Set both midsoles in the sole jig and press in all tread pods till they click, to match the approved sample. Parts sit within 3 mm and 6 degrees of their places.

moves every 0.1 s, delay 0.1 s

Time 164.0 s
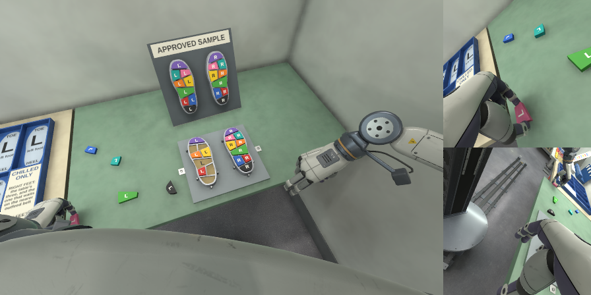C558 R562632299499600500406499466086t515496624i524598626m506598626r490540566l478539560e637569251 L392648280501600500532500405017t515476624i515433625m507455562r490458556l478459551e366527241 E510557

L513474529500518500500
L526479544500524500500
L538488548500525500500
L547496546501525500500
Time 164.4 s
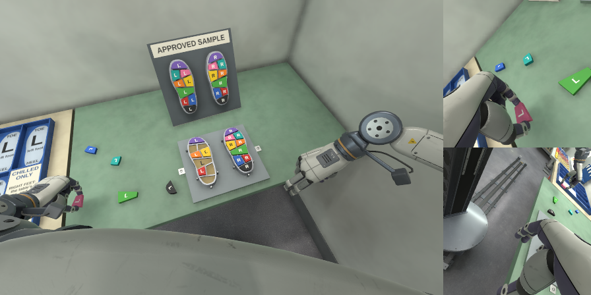C558 R562632299499600500406499466086t515496624i524598626m506598626r490540566l478539560e637569252 L402640296500600499501499400017t515476624i515433625m507455562r490458556l478459551e368522244 E510557

L553500540501524499500
L556500534501523499500
L560499529501524500500
L561499525501524500500
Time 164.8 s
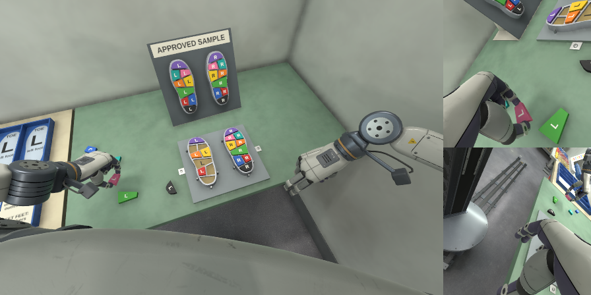C558 R562632299499600500406499466086t515496624i524598626m506598626r490540566l478539560e637569251 L423640309500600500471500404017t515476624i515433625m507455562r490458556l478459551e366530255 E510557

L557500523500522500500
L552500522500521500500t500489497r500499499
L550499524501522500500
L553499529501524500500
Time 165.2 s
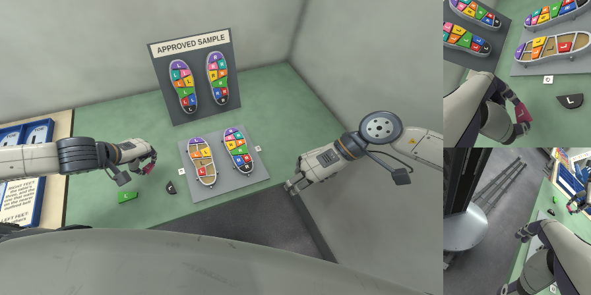C558 R562632299499600500406499466086t515496624i524598626m506598626r490540566l478539560e637569251 L446640318500600499442499419017t515476624i515433625m507455562r490458556l478459551e364556262 E510557

L557499533500526500500
L558500536500527500500
L555501536501526500500
L550503533501524499500
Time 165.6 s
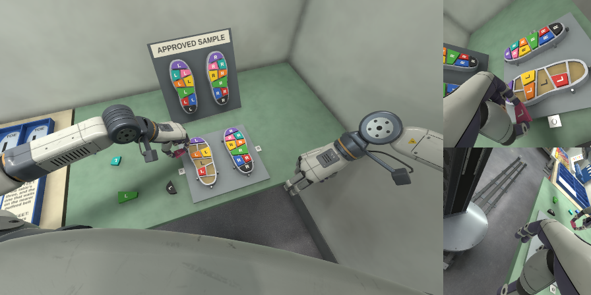C558 R562632299499600500406499466086t515496624i524598626m506598626r490540566l478539560e637569251 L470640333500600499416499446017t515476624i515433625m507455562r490457556l478459551e377589274 E510557

L539506525500519499500
L524509516500513500500
L512508508501507500500
hold
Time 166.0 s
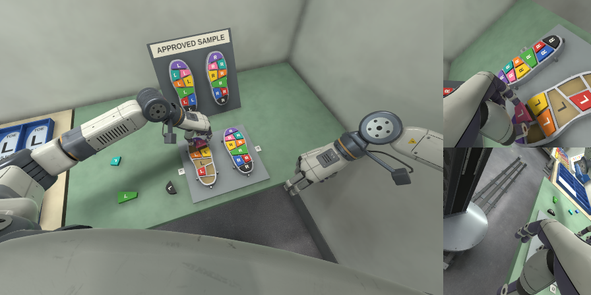C558 R562632299499600500406499466086t515496624i524598626m506598626r490540566l478539560e637569251 L484643343500600499405499469017t515476624i515433625m507455562r490457556l478459551e395599290 E510557

L500501500
L499501499500500500500
hold
hold
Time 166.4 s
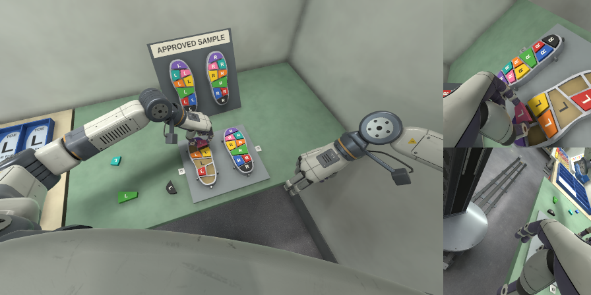C558 R562632299499600500406499466086t515496624i524598626m506598626r490540566l478539560e637569251 L485643343500600500405500469017t515476624i515433625m507455562r490457556l478459551e395600290 E510557

L500504500500499499500
L500507500
L500508500
L501507500
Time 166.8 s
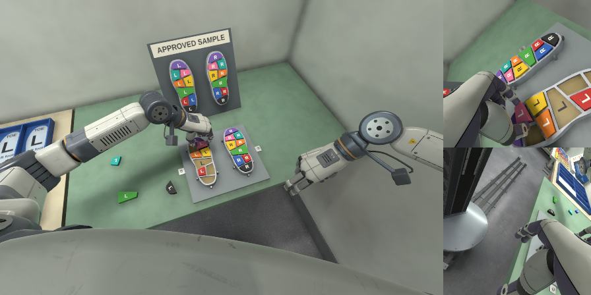C558 R562632299499600500406499466086t515496624i524598626m506598626r490540566l478539560e637569251 L484645343501600500405501468018t515476624i515433625m507455562r490457556l478459551e395600289 E510557

L500506500
L500504500t501491498i502508498
Lt500497500i500503500
Lt500501500i500499500
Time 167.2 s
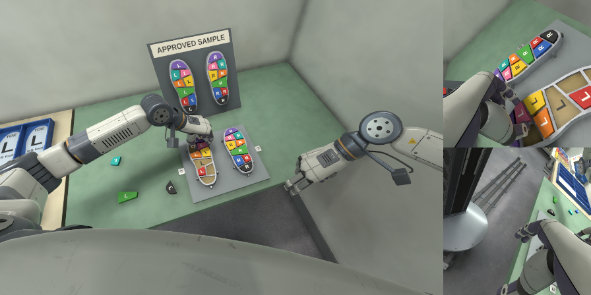C558 R562632299499600500406499467086t515496624i524598626m506598626r490540566l478539560e637569251 L485647343501600500405501468018t515477624i515432625m507455562r490457556l478459551e395601289 E510557

Lt500503500i500497500
Lt500504500i500497500
hold
Lt500501500i500497500m500501503r500501502l500501502
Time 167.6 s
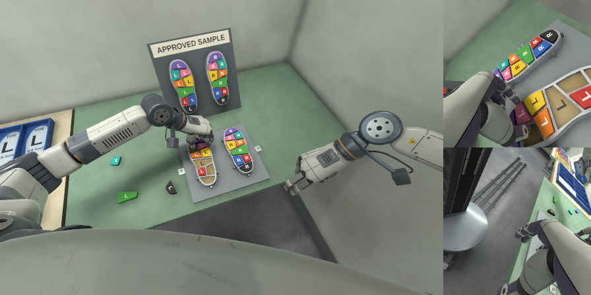C558 R562632299499600500406499467086t515496624i524598626m506598626r490540566l478539560e637569251 L485647343501600500405501468024t514480624i515429625m507455562r490457556l478459551e395601289 E510557

Lm500501507r500503503l501503503
L500499500m500502507r500502506l501502505
L500493500i500499500m499501507r500501504
L500487501501499499500m499500505
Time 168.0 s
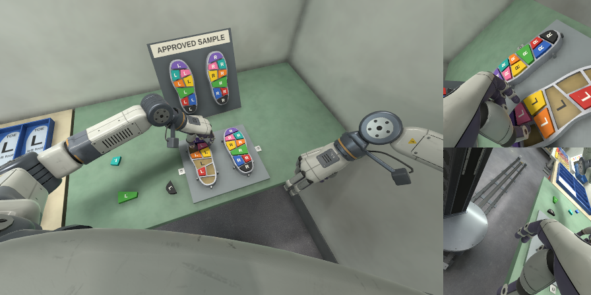C558 R562632299499600500406499466086t515496624i524598626m506598626r490540566l478539560e637569251 L485646343501600500405501468024t514480624i515427625m507457570r490460561l479461556e395601289 E510557

L504488503502499496500r500500502l500500502
L509494505502500493500t501500500r500500502
L511499506502501492500m500499501r500500502l500500502
L510503507503500493500r500500502
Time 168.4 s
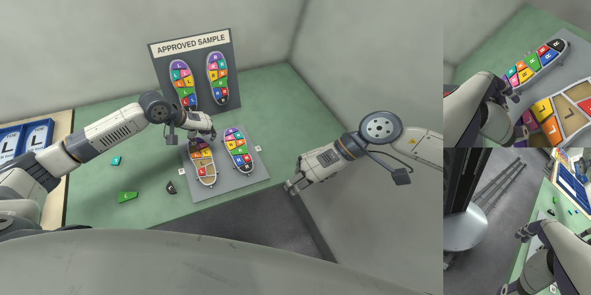C558 R562632299499600500406499466086t515496624i524598626m506598626r490540566l478539560e637569252 L487643344508600502406508468024t515480624i515426625m506457573r490460563l478461557e395601289 E510557

L507508504502500495500m500500501r500500502l501500502
L503512501r500500502
L500515500
L499520499
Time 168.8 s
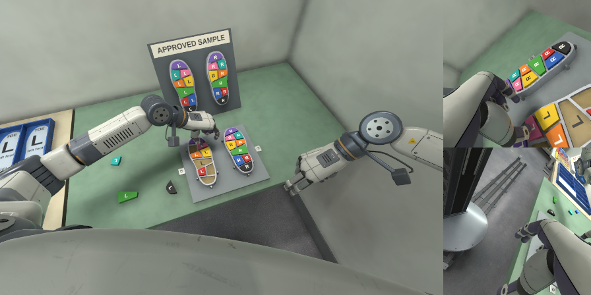C558 R562632299499600500406499466086t515496624i524598626m506598626r490540566l478539560e637569252 L490645347513599505406514468024t515481624i515426625m506457574r490460566l479461559e397603289 E510557

L500520499t499500501
hold
Lt499501502
hold
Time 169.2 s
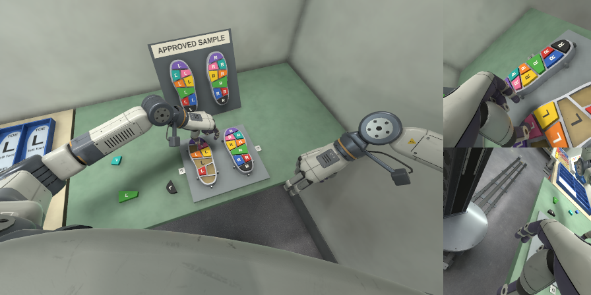C558 R562632299499600500406499466086t515496624i524598626m506598626r490540566l478539560e637569253 L490645347512599505406513468023t516479623i515426625m506457574r490460566l479461560e397603289 E510557

L501517499
L501506500t498502502
L499494499500499499500t499502501i500501500
L492488499500491499500t500501500
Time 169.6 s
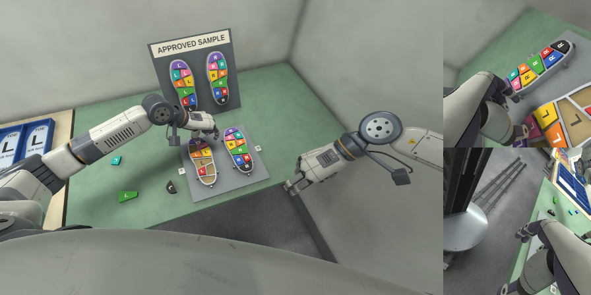C558 R562632299499600500406499466086t515496624i524598626m506598626r490540566l478539560e637569251 L489644346511599504406512468024t515480625i515426625m506457574r490460566l479461560e396602288 E510557

L483487496500482499500
L470492492500471500500e477498471
L459495491500462501500e476501463
L455498491499458501500
